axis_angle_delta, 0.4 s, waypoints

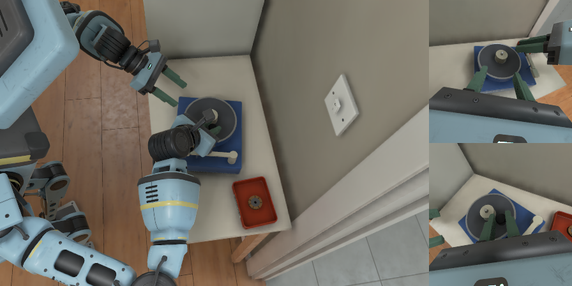R 595 -205 143, 74 26 -62, 33 -94 0, 21. L 557 -76 158, 55 -63 -55, -76 -65 0, 56. Base. Camera 301 -576 984, 29 35 -89, 86 -50 9

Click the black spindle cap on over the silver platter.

right position: 2.3 4.7 -0.1; rotation: -0.04 -0.12 0.99 3.1; gripper: 0.0
left position: -1.8 2.1 0.9; rotation: 0.41 0.80 -0.44 0.2
